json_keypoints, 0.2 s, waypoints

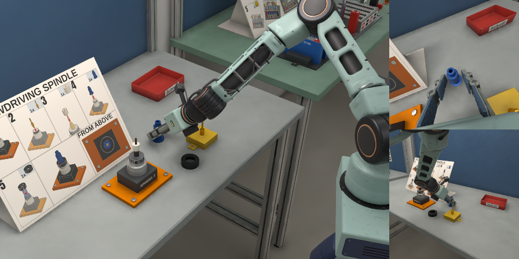R 617 -247 33, 59 -37 -71, -54 -84 -1, 46. Camera 259 983 977, 16 -79 -59, -97 -22 3
{"arm": {"points": [545.8, -202.5, 118.9, 634.7, -219.7, 33.6, 599.3, -274.8, 33.0]}}

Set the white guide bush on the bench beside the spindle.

{"arm": {"points": [531.0, -193.6, 136.1, 619.9, -210.9, 50.9, 584.6, -266.0, 50.3]}}
